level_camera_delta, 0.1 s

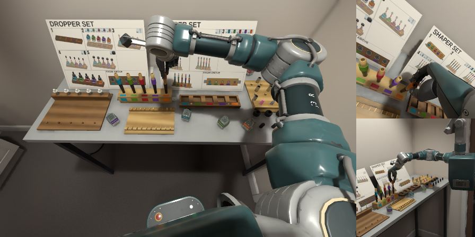R -56 377 467, -5 100 0, 10 1 99, 12, tips 15 34 125, 25 60 126, 7 61 126, -10 43 56, -22 42 51. Base. Camera 532, 0 83 55, 100 0 0

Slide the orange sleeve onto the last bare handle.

R501523500500500500488t502515496i498491497m500495498r500499501l501500500 B500500500
